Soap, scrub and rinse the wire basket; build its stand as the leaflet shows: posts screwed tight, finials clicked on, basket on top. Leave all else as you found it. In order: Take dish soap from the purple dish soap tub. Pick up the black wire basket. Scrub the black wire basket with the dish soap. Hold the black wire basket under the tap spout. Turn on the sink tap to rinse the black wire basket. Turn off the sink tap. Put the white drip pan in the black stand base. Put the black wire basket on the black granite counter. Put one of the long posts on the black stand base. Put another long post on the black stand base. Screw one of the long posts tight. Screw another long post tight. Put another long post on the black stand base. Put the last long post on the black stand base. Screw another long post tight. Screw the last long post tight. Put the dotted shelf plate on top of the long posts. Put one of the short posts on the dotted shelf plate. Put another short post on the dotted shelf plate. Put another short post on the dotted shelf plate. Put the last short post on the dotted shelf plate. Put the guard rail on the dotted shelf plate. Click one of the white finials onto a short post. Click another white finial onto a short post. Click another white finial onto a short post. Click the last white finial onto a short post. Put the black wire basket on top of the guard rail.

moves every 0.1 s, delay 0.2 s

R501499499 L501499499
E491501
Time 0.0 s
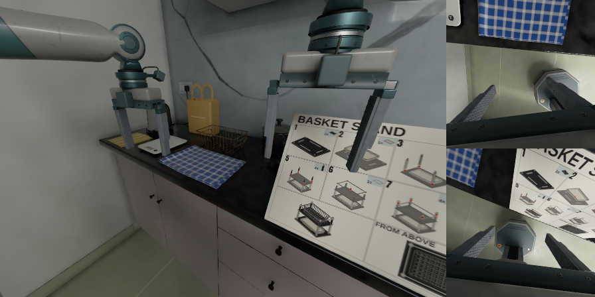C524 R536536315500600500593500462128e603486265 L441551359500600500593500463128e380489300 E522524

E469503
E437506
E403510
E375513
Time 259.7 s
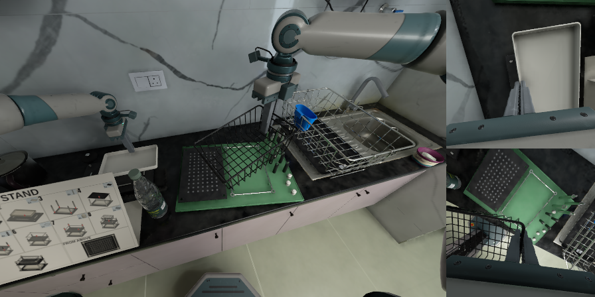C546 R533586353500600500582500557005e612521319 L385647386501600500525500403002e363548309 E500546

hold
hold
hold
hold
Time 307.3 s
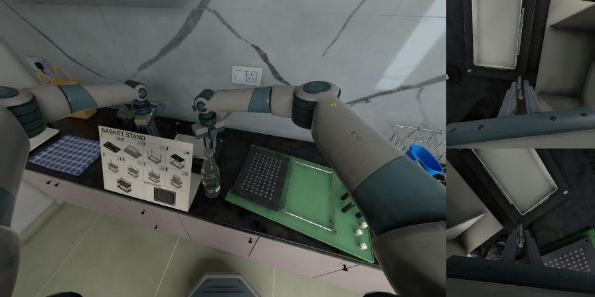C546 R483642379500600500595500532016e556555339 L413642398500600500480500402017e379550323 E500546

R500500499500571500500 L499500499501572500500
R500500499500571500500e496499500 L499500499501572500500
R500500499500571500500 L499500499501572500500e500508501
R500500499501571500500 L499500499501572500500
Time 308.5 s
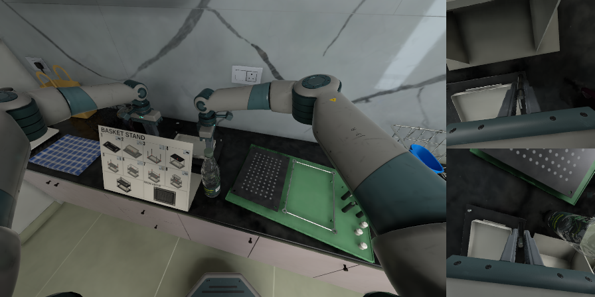C546 R482642379500600500484500401016e554551339 L412641398500600499404500529017e378552322 E500546

hold
R500500499500477500512 L500500500501477500511
R501500499500453500500 L500500501501454500500e503501503
R502500499500434500500 L501500500500435500500
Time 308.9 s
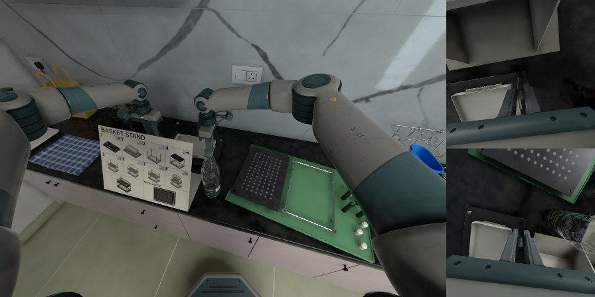C546 R482642379500600500487500401029e554551339 L412642398500600500403500525028e378552322 E500546

R503499499500428500500e500506500 L502498499500429500500e506498504
R503499498500427500500 L503498498500427500500
R502498499501427500500e499505500 L502498498500427500500e505496503
R501499499500427500500 L501498499500427500500
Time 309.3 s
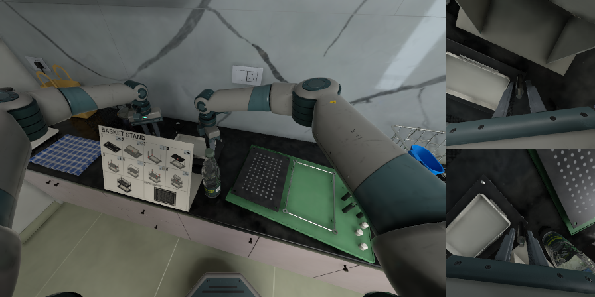C546 R483643379500600500560500420028e555553339 L412642398500600500413500451028e379552322 E500546

R500499499500427500500 L500498499500427500500
R501499499500427500500e497504500 L501498499500427500500e506498504
R501499499500427500500 L501498499500427500500
R501499499500427500500 L501498499500427500500e507496505
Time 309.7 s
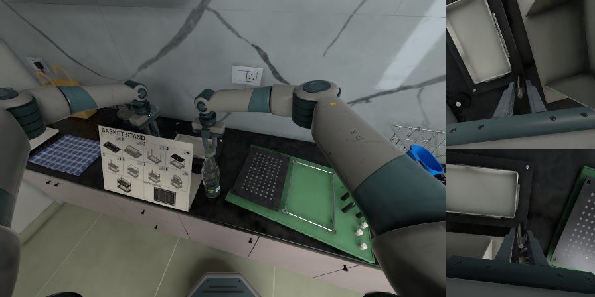C546 R483643379500600500600500490028e556555339 L412642398500600500478500403028e379551322 E500546

R501499498500427500500 L501499498500427500500
R501499498500426500500 L501499498500427500500
R501499499501426500500e498505500 L501499498500427500500e506498504
R501499499501427500500 L501499499500427500500
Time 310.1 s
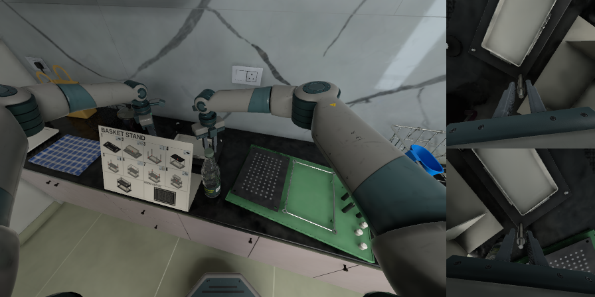C546 R483643379500600500574500567028e556556339 L412642398500600500557500418028e379549323 E500546

R501499499501427500500 L501498499500427500500e508495505
R501499498500427500500 L501498499500427500500
R501499499500427500500e496503500 L501498499500427499500e508496506
R501499499500427500500 L501499498500426499500
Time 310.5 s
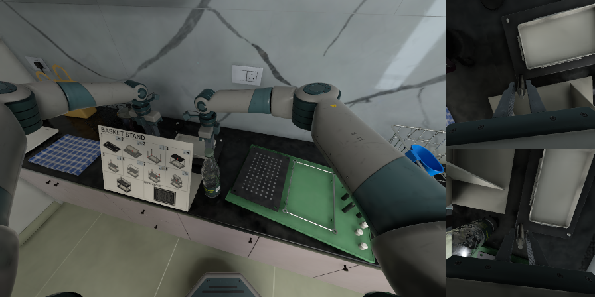C546 R483642379500600500500500600028e556556339 L412642398500600500599500486028e380546323 E500546

R501499499500427500500 L501498499500427499500
R501499499500426500500e497503500 L501499498499427500500e508496504
R501499499500426500500 L501499499499427500500
R501499499500426500500 L501498499500427500500
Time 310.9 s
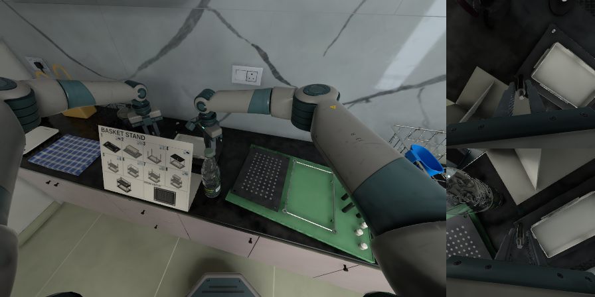C546 R483642379500600500426500567028e556557339 L412642398500600500577500564028e381545323 E500546

R501499499500427500500e498503500 L501498498500427500500e508494505
R501499498500427500500 L501498498500427500500
R501499498500427500500 L501498498500427500500
R501499498500427500500e499502500 L501499499500427500500e509495505
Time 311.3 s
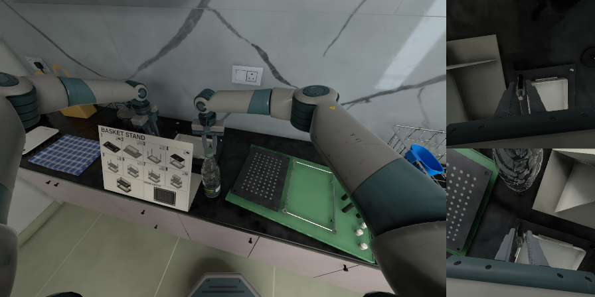C546 R483642379501600500401500490028e556557339 L412642398500600500504500600028e383542324 E500546

R502499499500431500500 L502498499500430500500
R501499499500450501500 L501498499500450500500
R501499499500472501500 L501499498500472500500
hold
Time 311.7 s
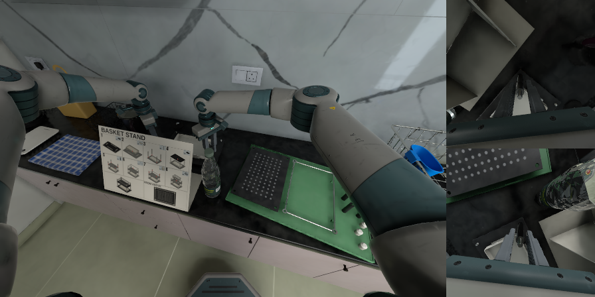C546 R483642379500600500436500424028e556558339 L412642398500600500433500574028e384539325 E500546

hold
hold
hold
hold
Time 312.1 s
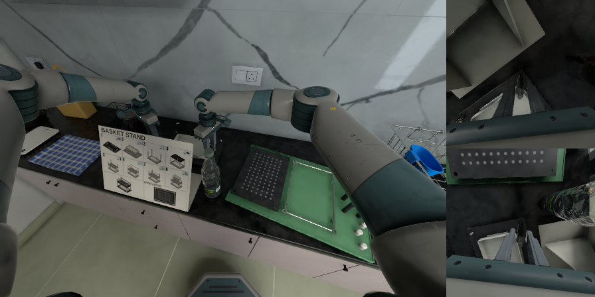C546 R483643379500600500443500418028e557558339 L412642398500600500427500568028e384539325 E500546

hold
R502498499
hold
hold
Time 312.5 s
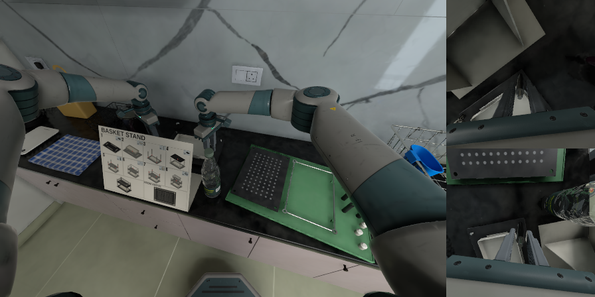C546 R483643379500600500443500418028e557558339 L412642398500600500427500568028e384539325 E500546

R502499498
hold
hold
hold
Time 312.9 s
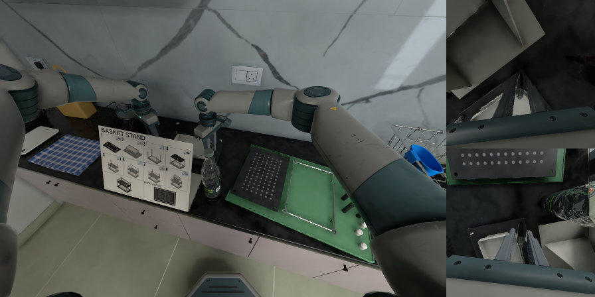C546 R483642379500600500443500418028e557558339 L412642398500600500427500568028e384539325 E500546

R501499499500523500471 L501498499500523500472
R501499499500546500500e495500500 L501498499500546500500e497517500
R500499499500565500500 L501499498500564500500
R501499499500571500500 L500499499501570500500
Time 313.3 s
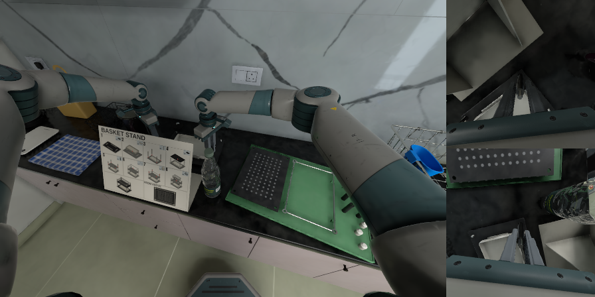C546 R483642379500600500428500431017e557558339 L412642398500600500442500581017e383540324 E500546

R501499499500573500500e495500500 L500499499501572500500e498513500
R501499499500573500500 L500499499501573500500
R501499499500573500500 L500499499501573500500
R501499499500573500500e495501500 L500499499501573500500e501508501
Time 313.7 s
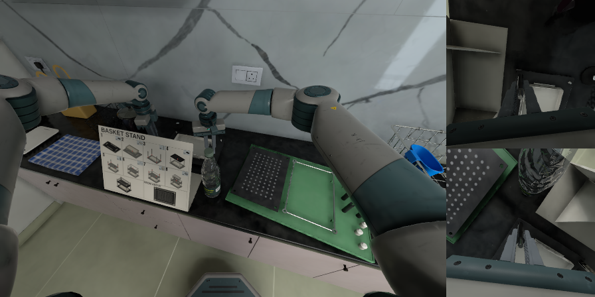C546 R483642379500600500400500505016e557557339 L412642398500600500518500598017e381545323 E500546

R501499499500574500500 L500499499501573500500
R501499499500574500500e496498500 L500499499501572500500
R501499499500574500500 L500499499501572500500
R501499499500573500500 L500499499501572500500e500508500
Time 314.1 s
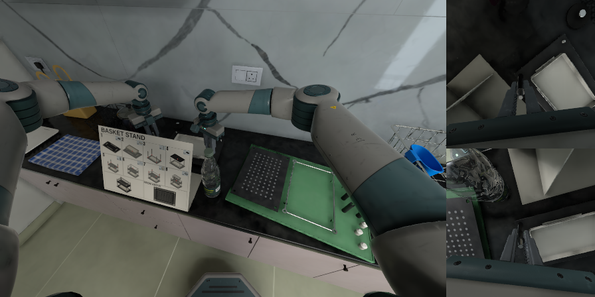C546 R483642379500600500437500578016e556557339 L412642398500600500585500553017e380547323 E500546

R501499499500573500500 L500499499501573500500
R501499499500573500500e496499500 L500499499501573500500
R501499499500573500500 L500499499501573500500
R501499499500573500500 L500499499501573500500e502507502
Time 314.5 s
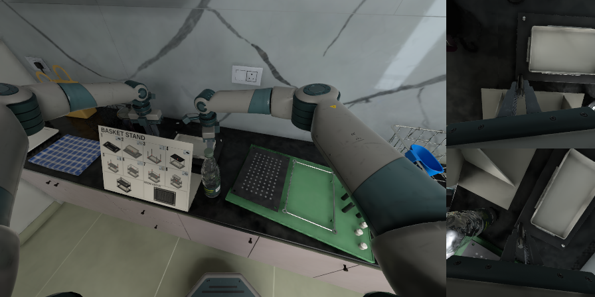C546 R483642379500600500515500599016e556556339 L412642398500600500596500474017e380549323 E500546

R501499499500573500500e496499500 L500499499501573500500
R501499499500574500500 L500499499501573500500
R501499499500574500500 L500499499501572500500
R501499499501574500500e496499501 L500499499501572500500e500507502
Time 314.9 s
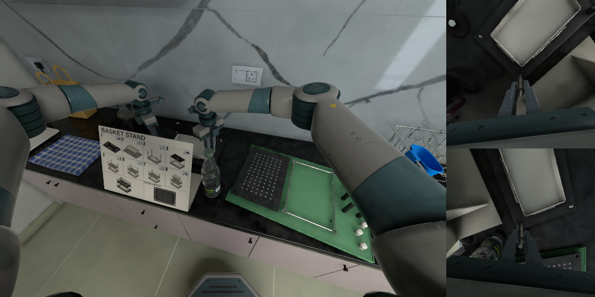C546 R483643379500600500583500556016e556556339 L412643398500600500546500411017e379550323 E500546

R501499499501573500500 L500499499501572500500
R501499499501573500500e497497500 L500499499501573500500e501505502
R501499499500573500500 L500499499500573500500
R501499499500573500500e496497500 L500499499500573500500e504505503
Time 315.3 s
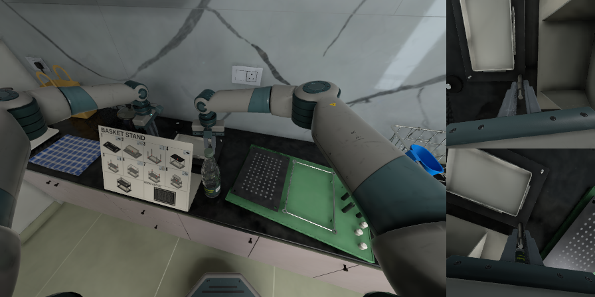C546 R483642379500600500597500476016e556554339 L412642398500600500466500406017e379552322 E500546

R501499499500573500500 L500499499500573500500
R501499499501573500500 L500499499500573500500
R501499499500573500500e495497500 L500499499500573500500e503504502
R501499499500570500500 L500499499500569500500
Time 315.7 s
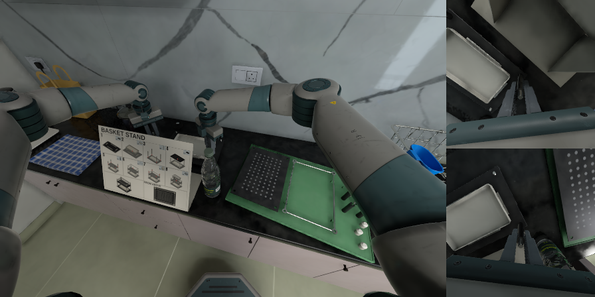C546 R483642379500600500547500412016e555553339 L412642398500600500408500462017e378553322 E500546

R501499499500551500500 L500499499500550500500
hold
L500499499500510500500
hold
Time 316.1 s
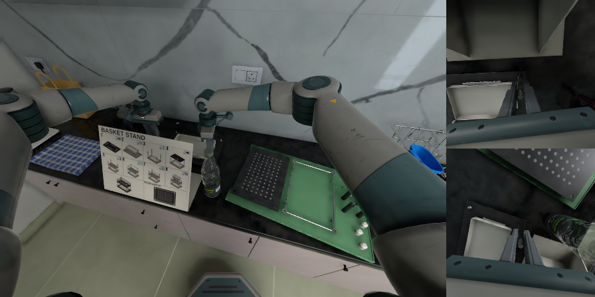C546 R483643379500600500486500401016e555552339 L412642398500600500403500523017e378554322 E500546

hold
hold
R501499499500477500511 L500499499500476500511
R501499499500454500500e498504499 L500499499500453500500e504499503
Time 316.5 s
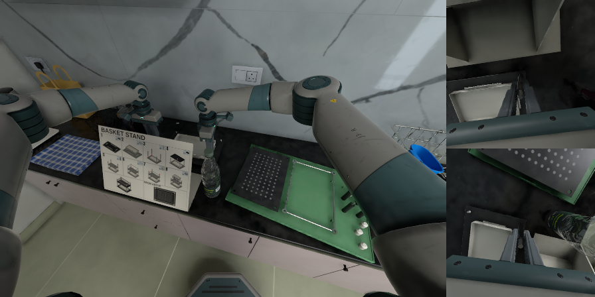C546 R483643379500600500484500401016e555552339 L412642398500600500403500526017e378554322 E500546

R501499499500435500500 L501499499500435500500
R501499499501429500500 L502498499500429500500
R501499498500427500500e498507500 L502498498500428500500e506499504
R501499499500427500500 L502498498500428500500
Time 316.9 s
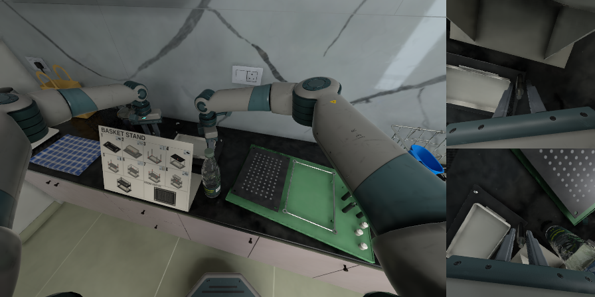C546 R483643379500600500542500409027e556553339 L412643398500600500406500467028e379553322 E500546

R501499498500427500500 L501498498500427500500e504497503
R501499499500427500500 L501498499500427500500
R501499499500427500500e497504500 L501498499500427500500e505498504
R501500499500427500500 L502499499500428500500
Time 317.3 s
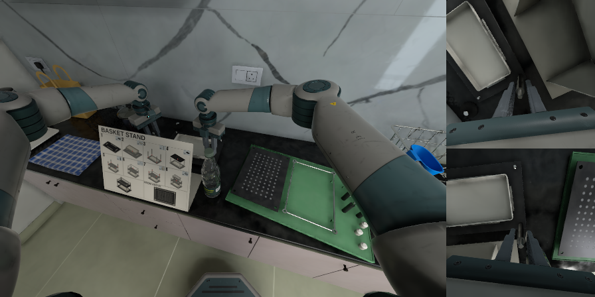C546 R483643379500600500595500470027e556555339 L412643398500600500461500408028e378552322 E500546

R501499499500427500500 L501499499500428500500e506496503
R501499499501427500500 L501499498500427500500
R501499499501426500500e498504500 L501498498500427500500
R501499498500426500500 L501498498500427500500e506498504
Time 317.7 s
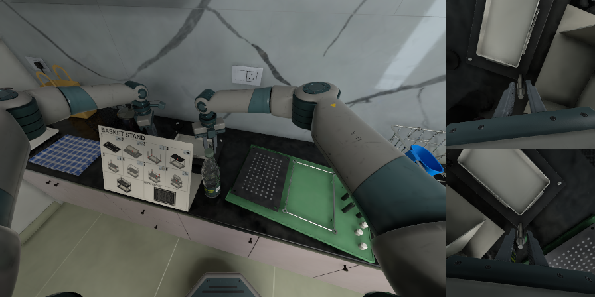C546 R483643379500600500586500550027e556556339 L412643398500600500541500409028e379550322 E500546

R501498498500427500500 L501498499500427500500
R501498498500427500500e497503500 L501498499500427499500e506496504
R501499499500427500500 L501498499500427499500
R501499499500427500500 L501498498500428499500
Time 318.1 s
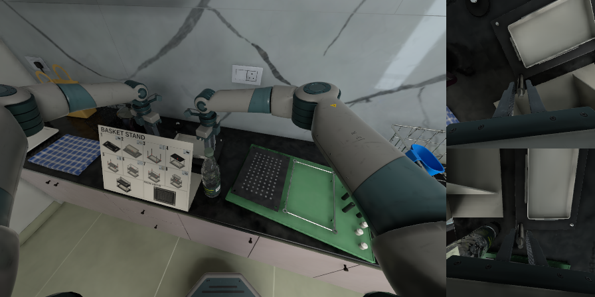C546 R483642379500600500521500598027e556556339 L412642398500600500595500469028e380548323 E500546

R501499499500427500500e497504500 L501499499500428500500e506498504
R501499499501427500500 L501499499499428500500
R501499499501426500500 L501499499499427500500e509496505
R501499499500426500500 L501498498500427500500
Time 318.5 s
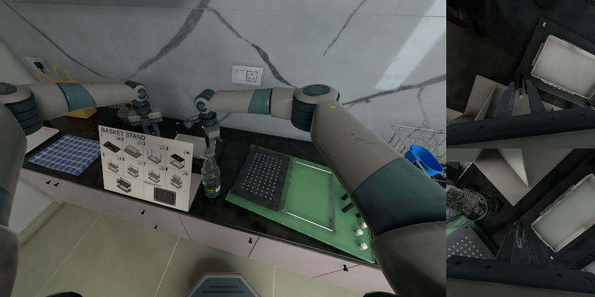C546 R483643379500600500442500581027e556557339 L412642398500600500588500548028e380547323 E500546

R501499498500427500500e497503500 L501498498500427500500
R501499498500427500500 L501498498500427500500
R501499498500427500500 L501499499500427499500e507496504
R501499499500427500500 L501499499500428500500
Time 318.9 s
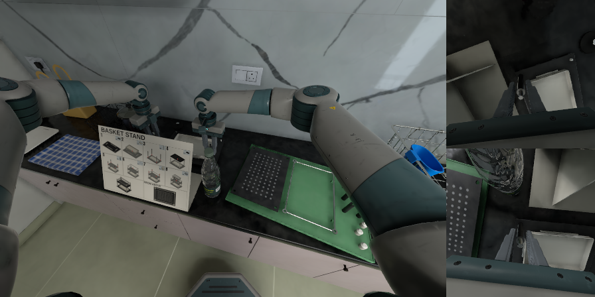C546 R483643379500600500401500511027e556557339 L412642398500600500523500597028e381545323 E500546

R501499499500427500500e497502500 L501498499500428500500
R501499499500431500500 L501498499500431500500
R502499499500450500500 L501498499500450500500
R501499499500472500500 Le506499503
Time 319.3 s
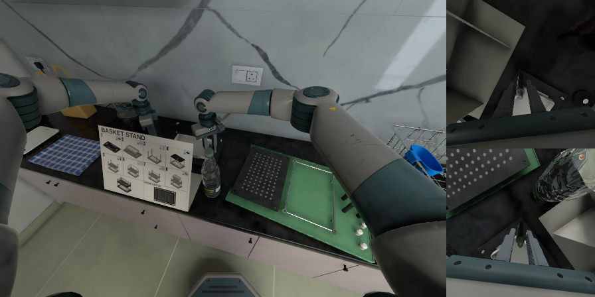C546 R483643379500600500424501434027e556558339 L412642398500600500445500584028e382543324 E500546

L501499498500490500500
R501499499
hold
hold
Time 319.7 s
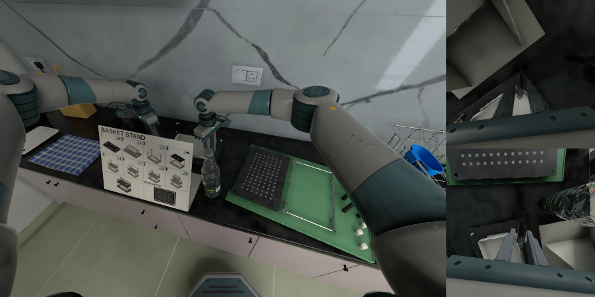C546 R483643379500600500443500418027e556558339 L412642398500600500427500568028e383542324 E500546

R501499498500523500472 L501498499500523500472
R501499498500546500500e496500500 L501498499501546500500
R501499498500565501500 L501499498501565500500e500510502
R501499499500571500500 L501499499501571500500
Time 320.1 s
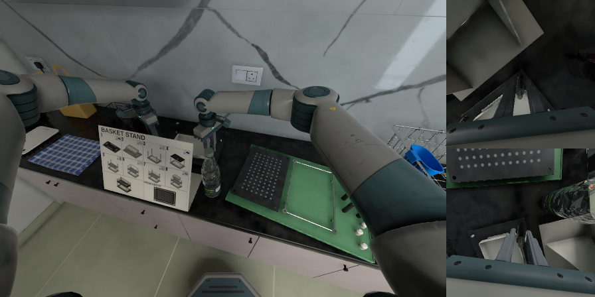C546 R483643379500600500428500431017e556558339 L412642398500600500441500581017e382542324 E500546

R501499499500573500500 L501499499500572500500
R501499499501573500500e497500500 L501499499501573500500e500510501
R501499498501574500500 L501499499501573500500
R501499499501574500500 L501499499501573500500
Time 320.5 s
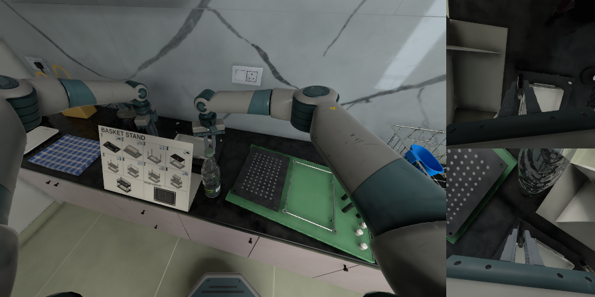C546 R483643379500600500400500505017e556558339 L412642398500600500518500598017e381545323 E500546

R501499499500574500500e497499500 L501499499501573500500e501509502
R501499499500573500500 L501499499501573500500
R501499499501573500500 L501499499501573500500
R501499499501573500500e496500500 L501499499501573500500e501507500
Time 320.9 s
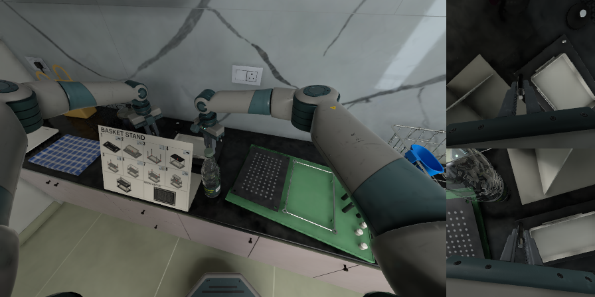C546 R483643379500600500437500578017e556557339 L412642398500600500585500553017e380547323 E500546

R501499499500573500500 L501499499501573500500
R501499499500573500500e496499500 L501499499501573500500
R501499499500573500500 L501499499501573500500
R501499499500573500500e496497500 L501499499501573500500
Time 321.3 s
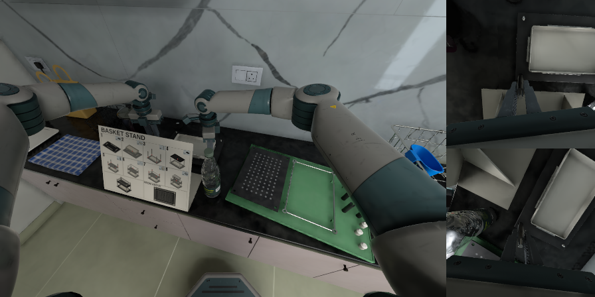C546 R483643379500600500515500599017e556557339 L412642398500600500596500473017e380549323 E500546

R501499499500574500500 L501499499501573500500e502507502
R501499499500574500500 L501499499501573500500
R501499499500574500500 L500499499501573499500
R501499499500573500500 L500499499501573499500e500507501
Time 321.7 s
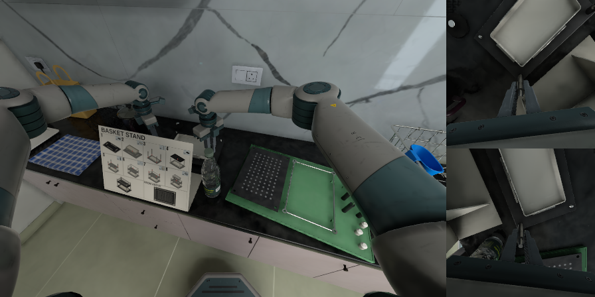C546 R483643379500600500583500555017e556555339 L412642398500600500545500411017e380551323 E500546

R501499499500573500500 L500499499500573499500
R501499499500573500500e496500500 L500499499500573499500
R501499499500573500500 L500499499500572499500e502505501
R501499499500573500500 L500499499500572500500
